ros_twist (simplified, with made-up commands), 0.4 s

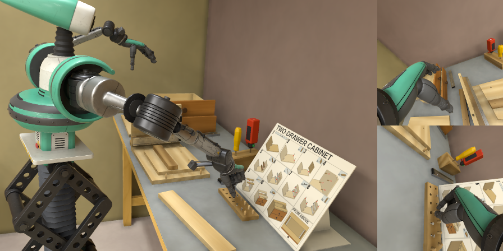R 494 -369 50, 28 -18 -94, 70 71 7, 0, tips 15 38 125, 16 56 126, 7 44 65, -10 41 58, -21 41 52. L 453 299 414, 25 -18 -95, -97 0 -26, 96, tips 15 12 123, 21 -106 124, 4 -106 125, -13 -107 122, -28 -104 102. Base. Camera -279 -1230 646, 52 80 -30, 84 -53 5

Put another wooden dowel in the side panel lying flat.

right_twist: {linear: {x: 0.020, y: 0.159, z: 0.036}, angular: {x: 0.00, y: 0.00, z: 0.00}}
right_gripper: {position: 0.000}
right_thumb: {thumb_x: 0.000, thumb_y: 0.000, thumb_z: 0.000}
right_index: {index_x: 0.000, index_y: 0.000, index_z: 0.000}
right_middle: {middle_x: 0.000, middle_y: 0.000, middle_z: 0.000}
right_ring: {ring_x: 0.000, ring_y: 0.000, ring_z: 0.000}
right_little: {little_x: 0.000, little_y: 0.000, little_z: 0.000}
left_twist: {linear: {x: 0.000, y: 0.000, z: 0.000}, angular: {x: 0.00, y: 0.00, z: 0.00}}
left_gripper: {position: 0.096}
left_thumb: {thumb_x: 0.000, thumb_y: 0.000, thumb_z: 0.000}
left_index: {index_x: 0.000, index_y: 0.000, index_z: 0.000}
left_middle: {middle_x: 0.000, middle_y: 0.000, middle_z: 0.000}
left_ring: {ring_x: 0.000, ring_y: 0.000, ring_z: 0.000}
left_little: {little_x: 0.000, little_y: 0.000, little_z: 0.000}
cmd_vel: {linear: {x: 0.000, y: 0.000}, angular: {z: 0.000}}
